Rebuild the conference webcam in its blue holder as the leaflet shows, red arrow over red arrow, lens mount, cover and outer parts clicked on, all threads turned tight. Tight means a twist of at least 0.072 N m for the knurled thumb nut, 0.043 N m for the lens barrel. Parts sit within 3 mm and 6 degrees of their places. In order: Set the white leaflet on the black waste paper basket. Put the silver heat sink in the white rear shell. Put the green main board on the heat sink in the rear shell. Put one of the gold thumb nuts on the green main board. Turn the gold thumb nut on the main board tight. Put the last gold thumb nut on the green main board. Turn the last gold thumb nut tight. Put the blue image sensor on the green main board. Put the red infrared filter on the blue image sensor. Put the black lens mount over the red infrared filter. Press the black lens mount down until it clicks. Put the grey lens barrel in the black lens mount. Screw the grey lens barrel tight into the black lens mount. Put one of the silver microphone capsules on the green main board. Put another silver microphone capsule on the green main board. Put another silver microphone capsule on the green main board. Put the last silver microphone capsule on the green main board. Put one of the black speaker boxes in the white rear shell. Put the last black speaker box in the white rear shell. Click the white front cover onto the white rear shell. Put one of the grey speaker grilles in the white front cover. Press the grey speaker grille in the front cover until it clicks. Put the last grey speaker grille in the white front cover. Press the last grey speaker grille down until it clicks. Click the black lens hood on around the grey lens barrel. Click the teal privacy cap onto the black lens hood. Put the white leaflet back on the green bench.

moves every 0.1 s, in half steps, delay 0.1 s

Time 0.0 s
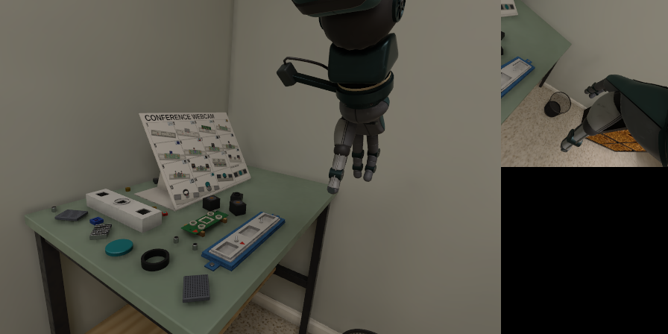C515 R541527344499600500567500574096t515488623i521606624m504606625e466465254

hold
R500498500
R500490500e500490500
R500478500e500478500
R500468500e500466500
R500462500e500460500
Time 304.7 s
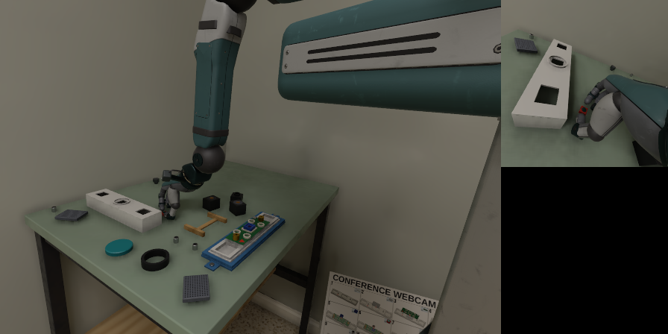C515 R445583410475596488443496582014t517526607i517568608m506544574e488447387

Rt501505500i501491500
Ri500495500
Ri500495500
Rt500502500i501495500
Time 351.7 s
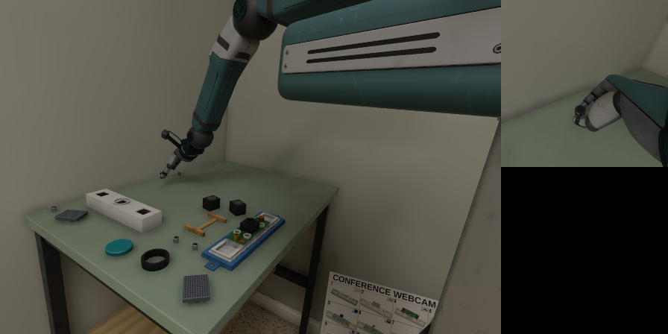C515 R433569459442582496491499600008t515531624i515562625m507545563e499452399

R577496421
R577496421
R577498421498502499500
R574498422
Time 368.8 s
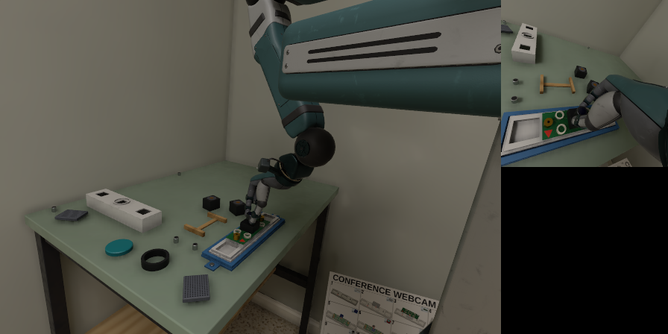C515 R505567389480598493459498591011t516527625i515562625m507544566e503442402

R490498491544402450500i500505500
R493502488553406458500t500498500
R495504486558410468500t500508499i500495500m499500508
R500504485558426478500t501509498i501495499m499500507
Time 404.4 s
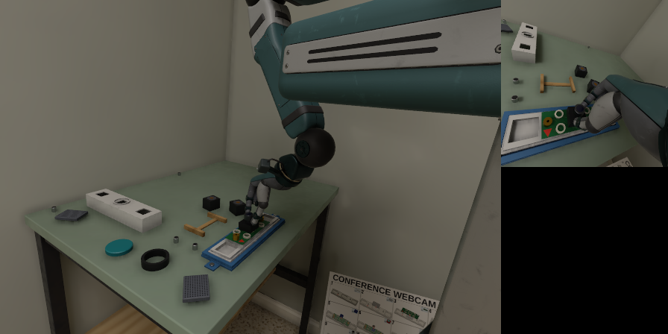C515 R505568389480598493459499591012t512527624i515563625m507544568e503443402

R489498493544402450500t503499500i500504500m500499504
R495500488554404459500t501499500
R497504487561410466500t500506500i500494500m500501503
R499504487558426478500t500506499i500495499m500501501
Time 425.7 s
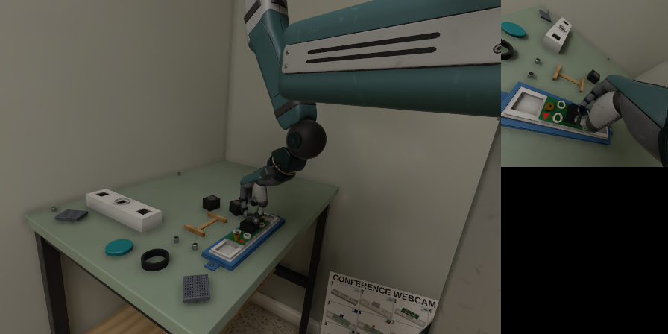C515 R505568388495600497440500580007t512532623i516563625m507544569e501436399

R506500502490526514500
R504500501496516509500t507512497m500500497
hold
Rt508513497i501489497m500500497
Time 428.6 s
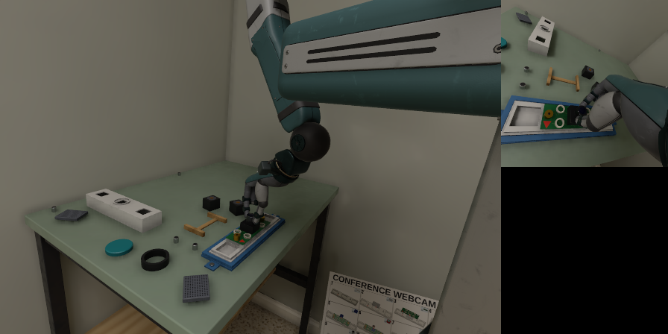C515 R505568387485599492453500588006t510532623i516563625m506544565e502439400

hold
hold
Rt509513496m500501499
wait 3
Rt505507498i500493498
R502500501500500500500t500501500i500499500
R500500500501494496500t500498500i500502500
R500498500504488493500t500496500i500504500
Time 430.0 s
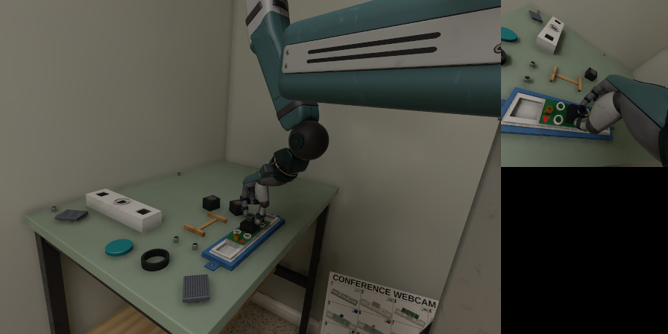C515 R505567387493600496442499582016t511526624i516569625m506545565e501437399

R498500499506486491500m500500502
R501498498503490495500t501500500m500500502
Rt501500500m500500502
R500500500
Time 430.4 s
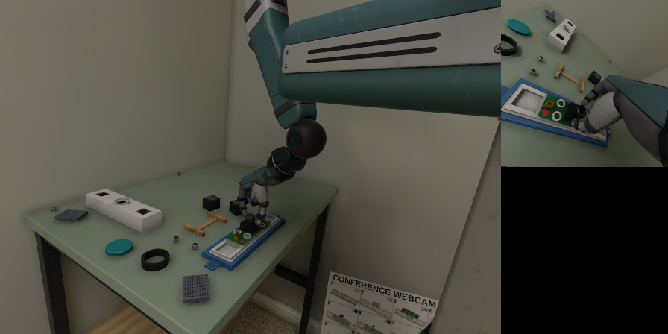C515 R505567388500600500433500574018t514524625i515571625m506543571e501436399

Rm500500502
Rt501505500i500495500
hold
Rt500505500i500495500
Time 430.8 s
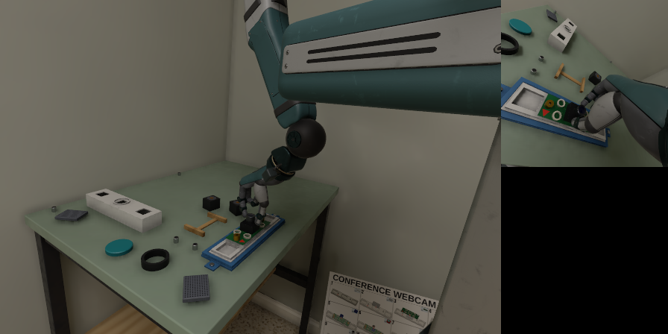C515 R505567388500600500433500574015t515526624i515568625m506543574e501436398

Rt500505500i500495500
Rt500504500i500495500
Rt500503499i500496499
Rt500507497i501492497m500500498
R500500500t501511496i502488496m500500497
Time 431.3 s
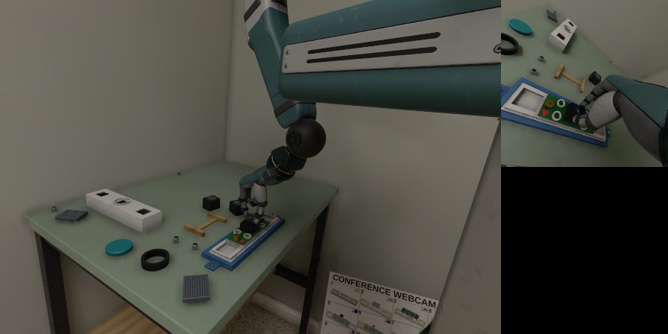C515 R505567388500600500433500574008t515531624i515564625m506543573e501436398

Rm500500497
Rt501511497i502488497m500500497
Rm500500497
Rm500500497
Rm500500497
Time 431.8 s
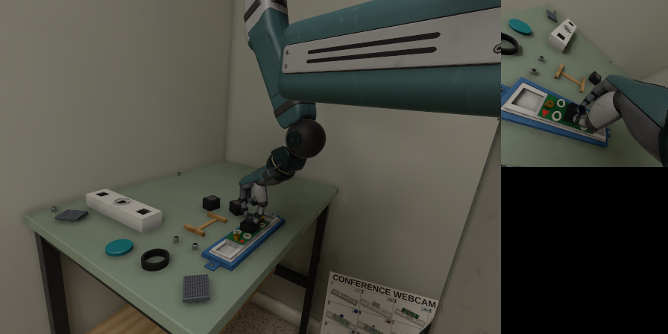C515 R505567388500600500433500574007t515531624i516563625m506543569e501436398

R500496500
R500494500m500500497
R500492500
hold
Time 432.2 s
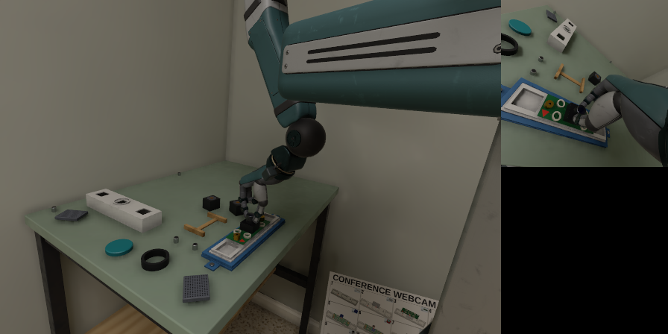C515 R505567388500600500433500574007t515531624i516563625m507544565e501435398

Rm500501498
hold
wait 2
R501502498
R501506498
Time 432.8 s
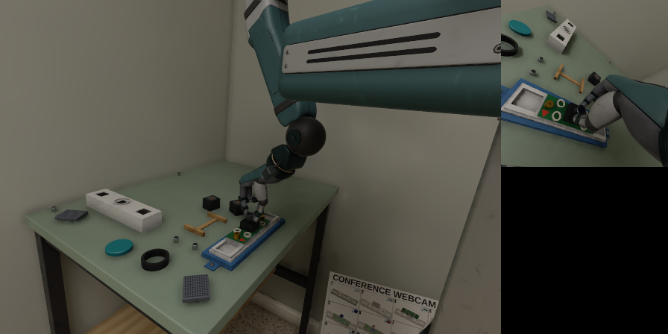C515 R505567388500600500433500574007t515531624i516563625m507544563e501435398

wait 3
R500500500t501506498i501494498
Rt500499500i500499500
Rt500498500i500502500
Rt500496500i500504500
hold
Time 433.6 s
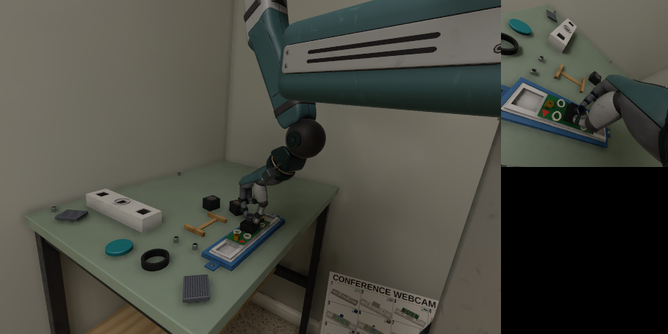C515 R505567388500600500433500574010t515530624i515564626m507544563e501436398

hold
Rt500498500m500499505
Ri500501500m500500506
Rm500500506
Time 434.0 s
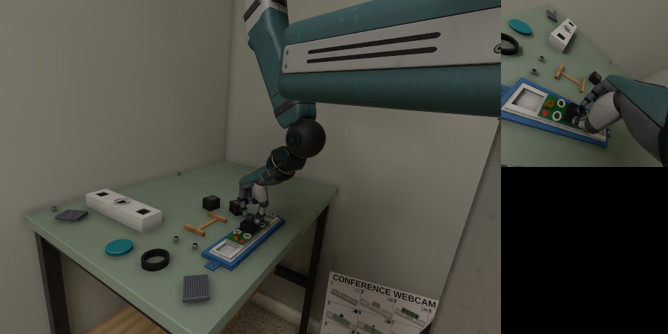C515 R505567388500600500433500574014t515527624i516568625m507544566e501436398

Rt500499501m500500502
Rm500500502
Rm500500502
hold
R497492497500498500500m500500502
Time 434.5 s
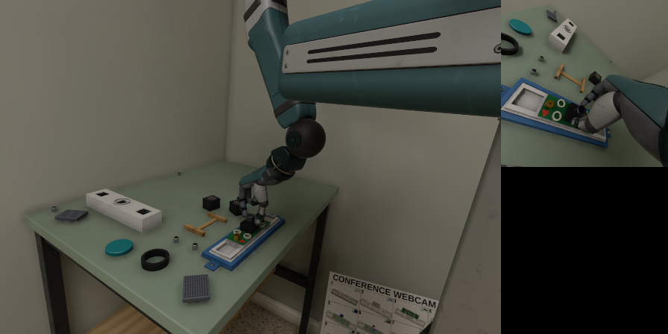C515 R505567388500600500433500574016t515525625i516568625m507544571e501436398

R489480493500494500500m500500502
R477482486502488499500m500500502
R462498478502480499500m500500502
R448512472502474499500
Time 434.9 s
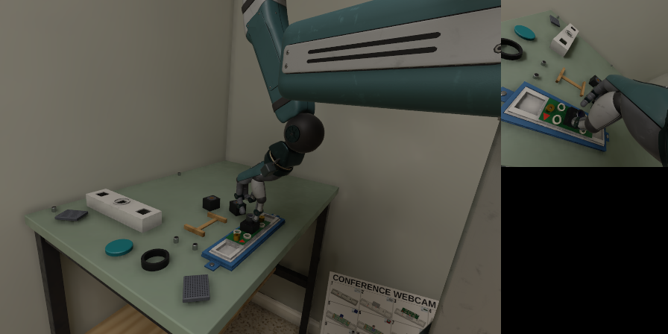C515 R503565386500600501429500571016t515525625i516568625m507544573e499432396

R439518465503470497500
R434522460503468497500t501504499i500497499
R431522457502468499500t501508498i500493498m500500498
R432520459502470499500t501504499i500498499m499500500
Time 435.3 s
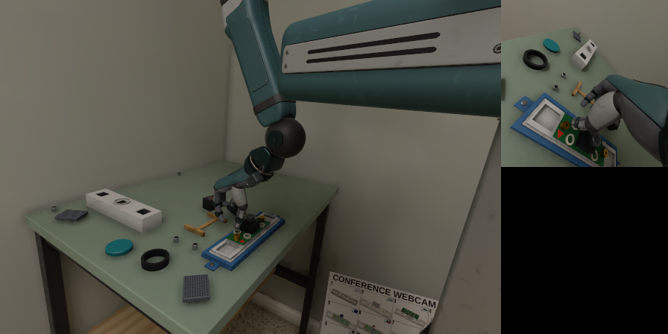C515 R490568380502600503416500554015t515526625i516568625m507544574e489433385

R439518463502474499500t500506499i500496499m500500499
R454516471502480501500t500508498i501493499m500500497
R472514480502488501500t500509498i501491498
R486510490t499493502i499504502m500500502
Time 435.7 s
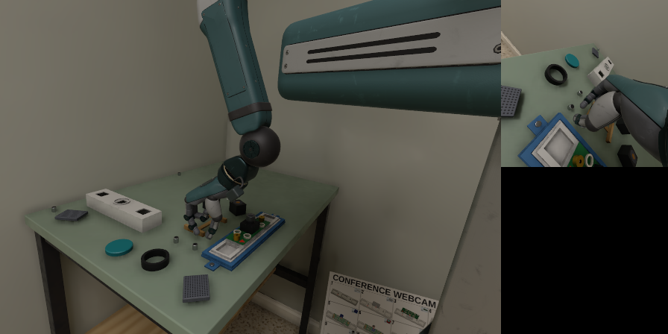C515 R478572373503600506407500537004t516534623i516562624m506544572e482435374

R495504495500498500500
Ri499508502m500500502
R498500499t500496500m500500501
hold
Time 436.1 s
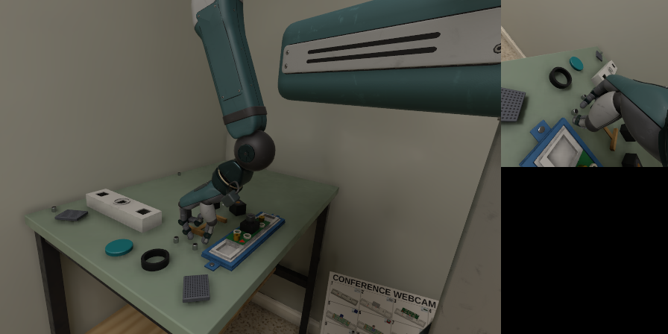C515 R476574371502600507406500534011t515528625i515565625m507543573e481436372

R500500500
hold
hold
R498510501
R493522502
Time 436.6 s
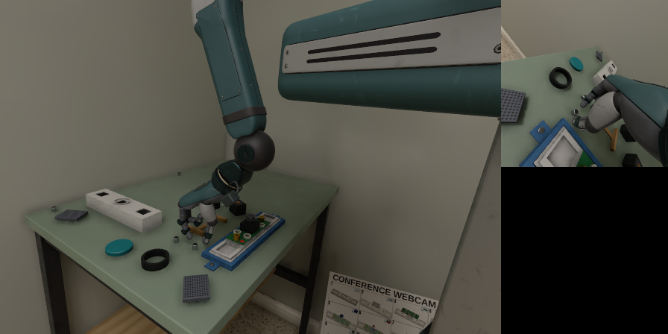C515 R476574371502600507406500534013t515527624i515566625m507543574e481437372

R495522503
R498516501
hold
R500502500
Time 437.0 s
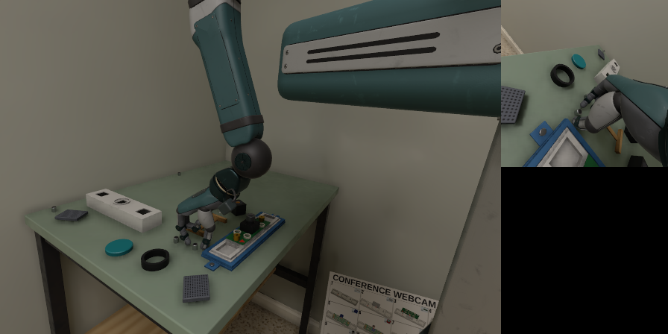C515 R475578372502600506406500534013t515527624i515566625m507543574e480440372

Rt500504500i500495500
hold
Rt500504500i500495500
Rt500504500i500495500
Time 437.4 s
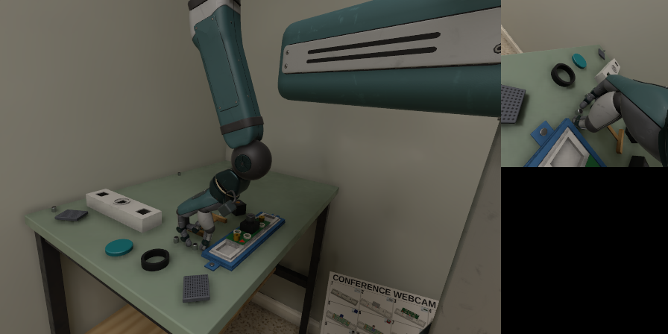C515 R475578372502600506406500534008t515530624i515562625m507543574e480441372

Ri500495500
Rt500503500i500495500
Rt500504500i500497500
Rt500501500i500498499
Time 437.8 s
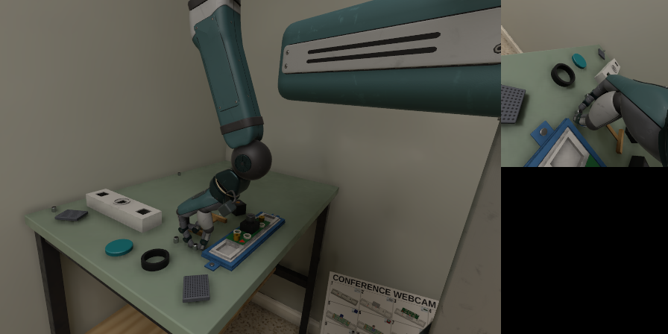C515 R475578372502600507406500534003t515533624i516558626m507543574e480441372

Rt501505499i501494498m500500498
Rt501506498i501493497m500500497
Rt501507498i501492498m500500497
Rm500500497
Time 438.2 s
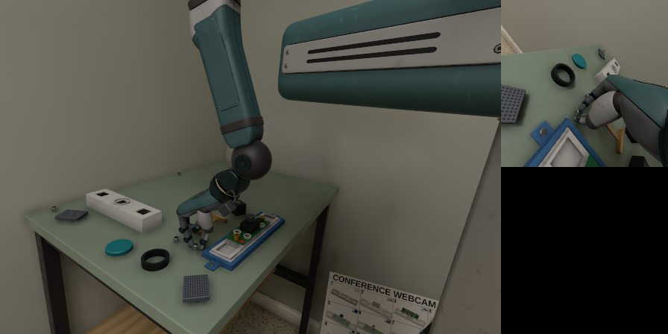C515 R475578372502600506406500534001t515534624i516557625m507544572e480441372

Rm500500497
Rt500507498m500500497
Rm500500497
R500498500m500500497
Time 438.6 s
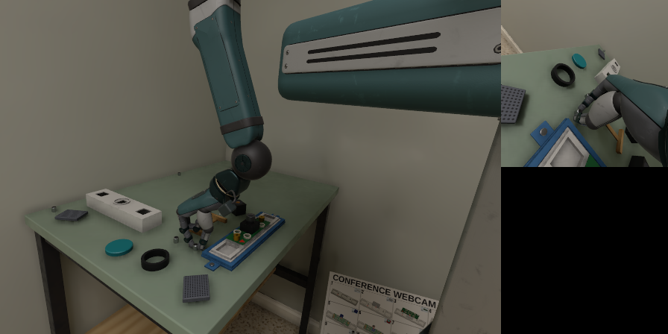C515 R475578372502600507406500534001t515534624i516556626m507544569e480441372

R500480500t501508498i501492497m500500497
R502460501
R512452503500502500500m500500497
R523454506500506500500
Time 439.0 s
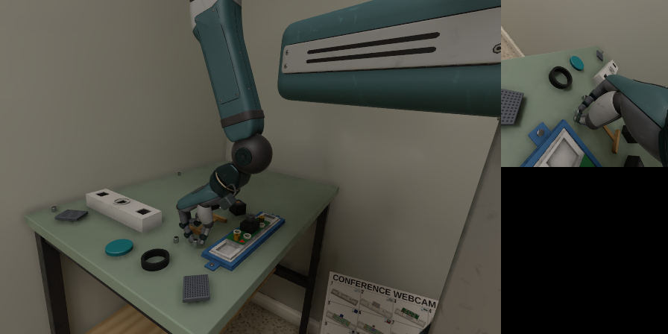C515 R475574372502600507406500534001t515534624i516556625m507544565e481436372

R544472512500510500500
R564490517500516500500m500501499
R583500524499522502500
R590500526501526502500
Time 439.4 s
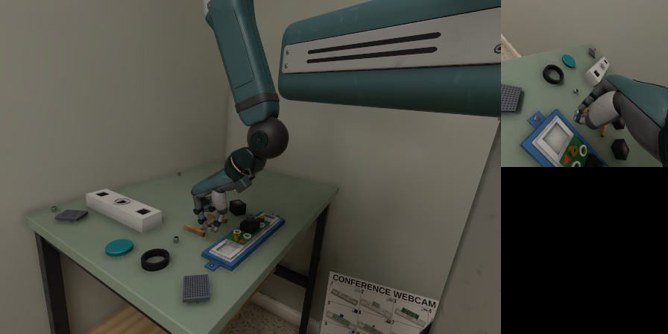C515 R484568374502600506409500541001t515534624i516556625m507544563e485432377

R581502523502524501500
R564504517500520500500
R543512511500514500500
R523516508
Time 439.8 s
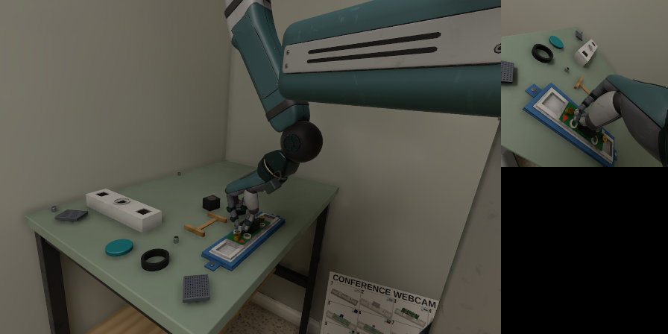C515 R500568378502600506417498556001t515534624i516556625m507545563e491439389

R509512504
R503506503500500500500
hold
R499500502500500500500
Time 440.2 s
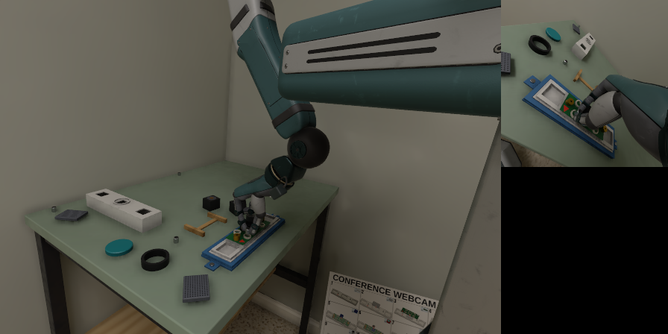C515 R503570379503600506419498559001t515534624i516556625m507545563e493442392

hold
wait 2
R500504500
R500510500500502500500
R499512502
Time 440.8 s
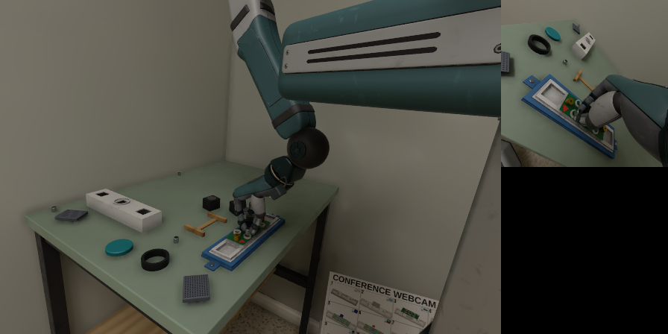C515 R503571379503600506419498559001t515534624i516556625m507545563e493443392

R502508501
R502504501500500500500
R500502500
hold
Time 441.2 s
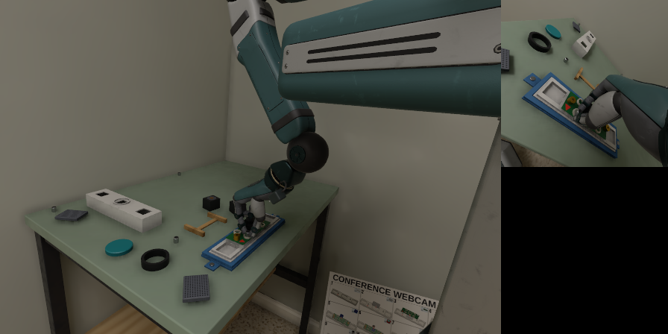C515 R503573379503600506420498560002t515534624i516556625m507545563e493445393

hold
Rt502506498i501495498
Rt500502500i500498500
Rt500499500i500501500
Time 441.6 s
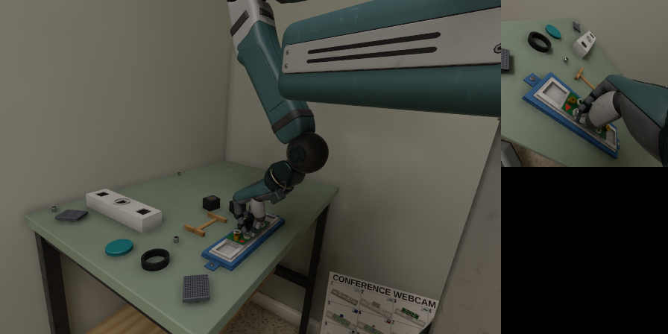C515 R503573379503600506420498560002t515534624i516556625m507545563e493445392

Rt500497500i500503500
Rt500497500
hold
Rt500501500i499503500m500500502
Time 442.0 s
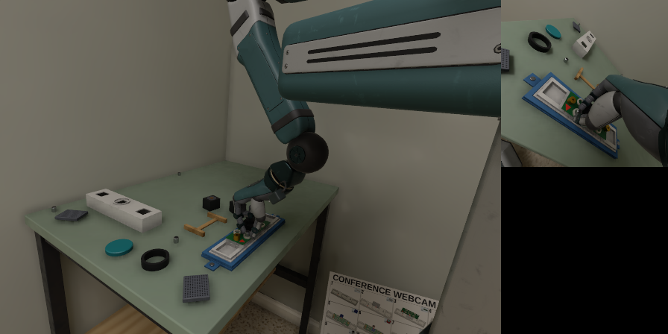C515 R503573379503600506420498560006t515531624i516559625m507545563e493445392

Rt500501500m500499505
Rm500499504
hold
Ri500502500m500500502
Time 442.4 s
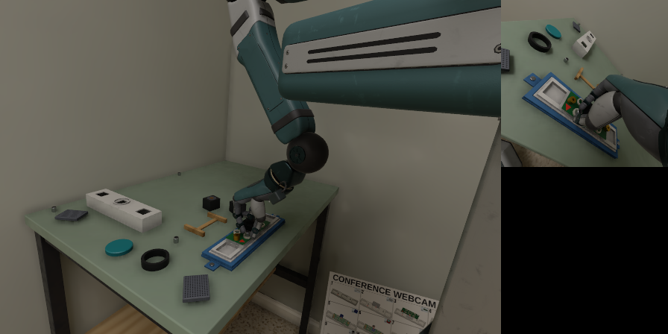C515 R503573379503600506420498560006t515532624i516560625m507544567e493445392

hold
Rm500500502
R500498500m500500502
R500484500
R498470499
R488474499500498500500m499500502
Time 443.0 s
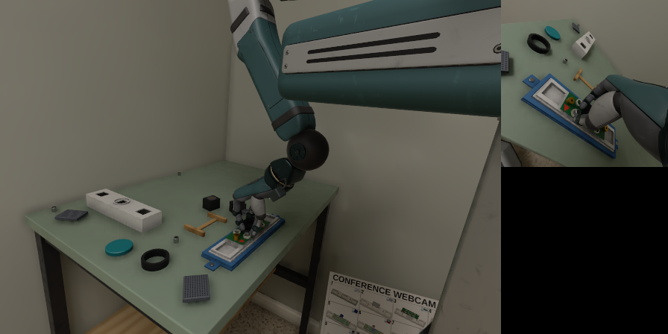C515 R503570379503600506420498560006t515532624i516562625m507544570e493443392

R471486499499494502500i500499500
R445494496498488501500m500500502
R421498494496486501500t500496500i499504500m500500502
R406498494496484501500m500500502
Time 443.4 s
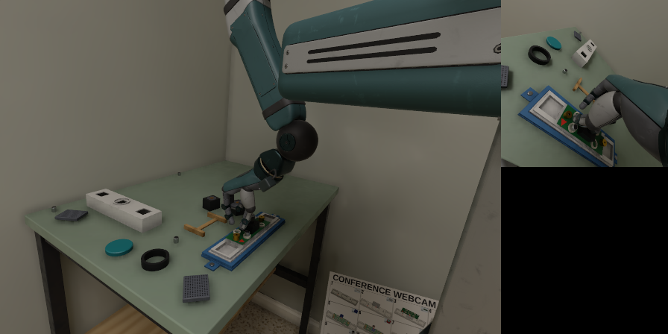C515 R495567379501600505416498555006t515532624i516562625m506543572e491436388

R401498492496486501500m500500502
R403500493496488501500
R407502492496490501500
R423512492496492501500
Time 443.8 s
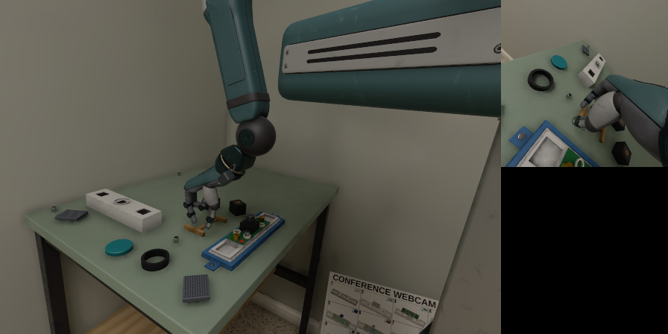C515 R474568378501600502411500546012t515528624i515566625m507544574e485429377

R444522493
R468528496498498501500
R486526496
R499516498
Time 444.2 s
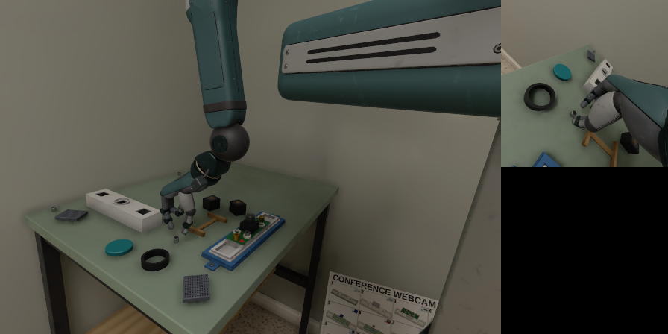C515 R464573377501600500410501543012t515528624i515566625m507544574e482433372

R500504500
hold
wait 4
R497510503
R494522507
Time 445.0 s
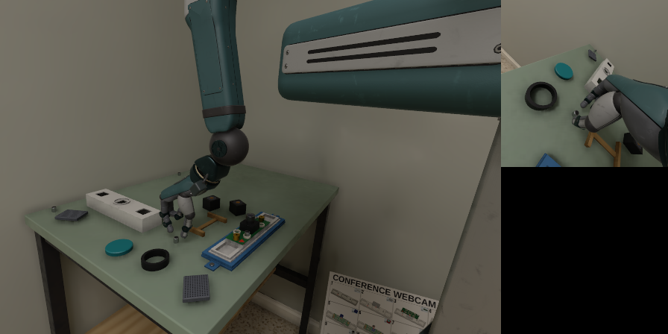C515 R464574377500600500410500543012t515528624i515566625m507544574e482434372

R497522505
R498516501
R500510500
hold
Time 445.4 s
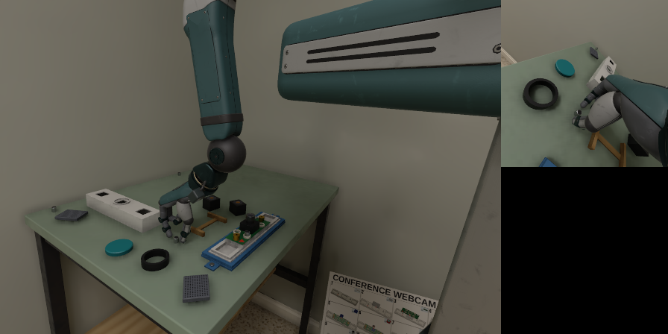C515 R463578377500600500410500543012t515528624i515566625m507544574e481438373

hold
Rt500506500i500495500
hold
Rt500506500i500495500
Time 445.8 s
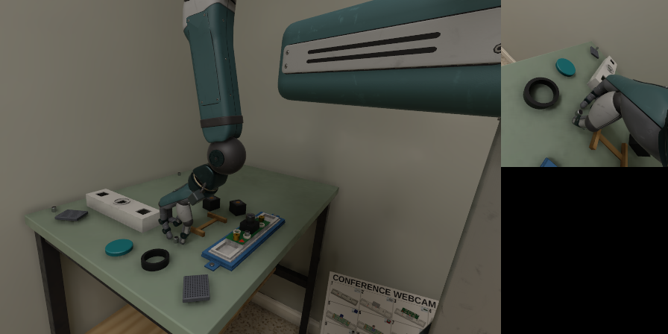C515 R463578378500600500410500543009t515530625i515564625m507544574e481438373

Rt500505500i501495500
Rt500505500i501495500
Rt500502499i500498499
Rt501505498i501494498m500500499
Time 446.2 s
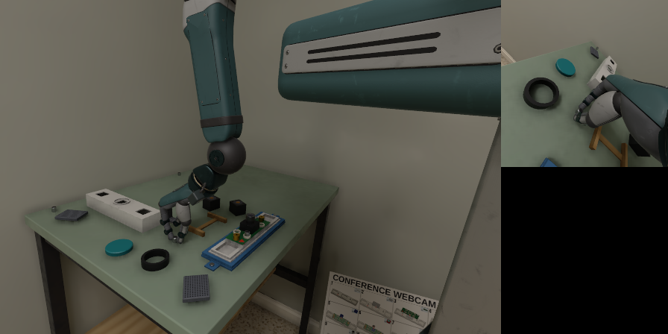C515 R463578378500600500410500543001t515535625i516559626m507544574e481438373

Rt501507497i501492497m500500497
Ri501493498
Rm500500497
Rm500500497
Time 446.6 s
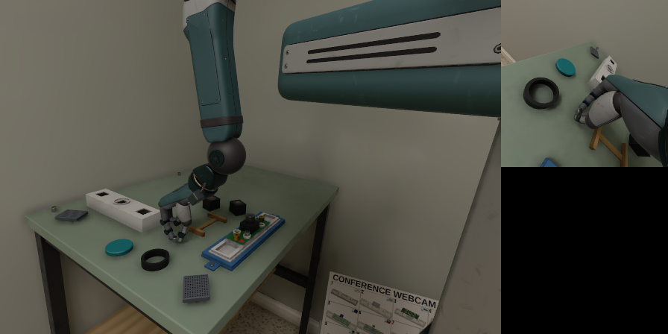C515 R463578378500600500410500543000t515536624i516558625m507544571e481438373

Rm500500497
Rm500500497
R500496500
R500478500m500500497
R502456501
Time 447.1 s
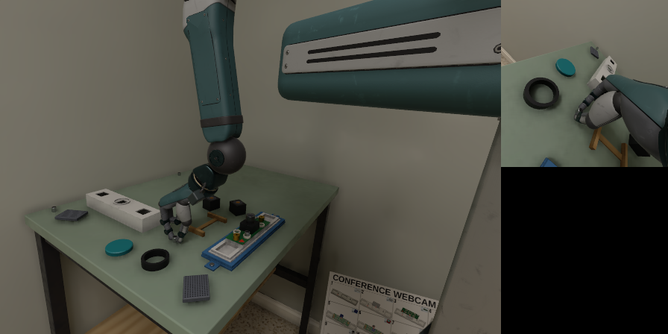C515 R463578377500600500410500543000t515536624i516558625m507544567e481436373

R504434501500500500500
R508424502m500500497
R525436507500506500500
R548458515500510500500
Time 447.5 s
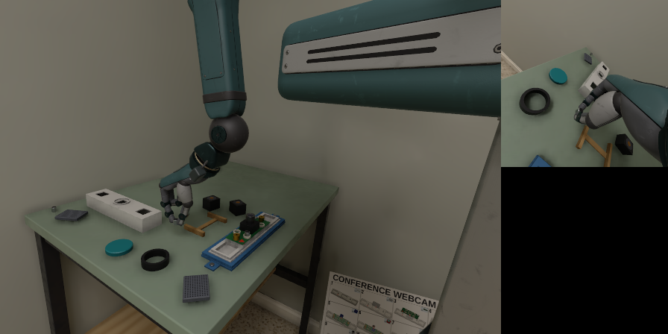C515 R464563378500600501410500544000t515536624i516558625m507544564e486422372

R572480525500516500500
R589494530500522500500
R599500532500526500500
R601502533502528501500
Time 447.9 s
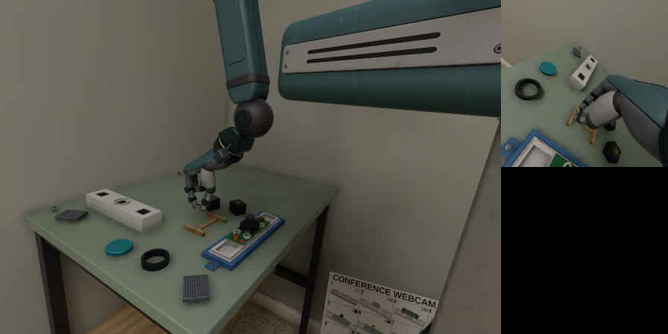C515 R480559383499600500417499556000t515536624i516558625m507544563e492421382

R602502535502530501500
R600502535502532501500
R597504532501532498500
R584510528501528498500
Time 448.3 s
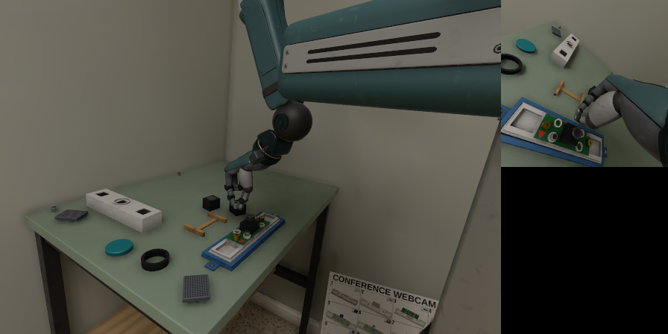C515 R499560389499600501430498571000t515536624i516558625m507544563e499425393

R560530522501522498500
R538548514502514501500
R519548507
R507534504
